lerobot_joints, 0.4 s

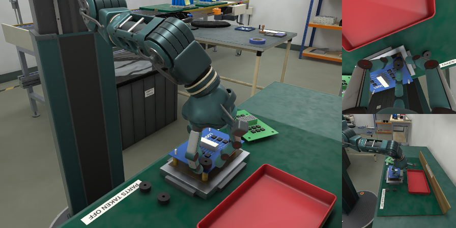R joints -2 12 80 32 -68 124, 489 70 86, 0 0 -100, -61 -79 0, 36, tips 0 -26 152, 22 13 152, -23 13 152. Torso joints 835. Base. Camera 842 -242 428, -75 49 -46, 55 84 0
{"j1.pos": -2.2, "j2.pos": 11.8, "j3.pos": 80.3, "j4.pos": 32.2, "j5.pos": -67.7, "j6.pos": 124.0, "grip.pos": 24, "thumb_x.pos": 0.0, "thumb_y.pos": -26.1, "thumb_z.pos": 152.2, "index_x.pos": 22.4, "index_y.pos": 12.9, "index_z.pos": 152.2, "middle_x.pos": -22.8, "middle_y.pos": 13.1, "middle_z.pos": 152.3, "t1.pos": 835.2, "forward.pos": 0.0, "left.pos": 0.0, "turn_left.pos": 0.0}

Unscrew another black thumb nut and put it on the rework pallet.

{"j1.pos": -7.0, "j2.pos": 8.1, "j3.pos": 85.0, "j4.pos": 12.6, "j5.pos": -54.5, "j6.pos": 160.4, "grip.pos": 18, "thumb_x.pos": 0.0, "thumb_y.pos": -22.1, "thumb_z.pos": 152.2, "index_x.pos": 18.4, "index_y.pos": 10.9, "index_z.pos": 152.2, "middle_x.pos": -18.8, "middle_y.pos": 11.1, "middle_z.pos": 152.3, "t1.pos": 835.2, "forward.pos": -0.2, "left.pos": 0.0, "turn_left.pos": 0.0}
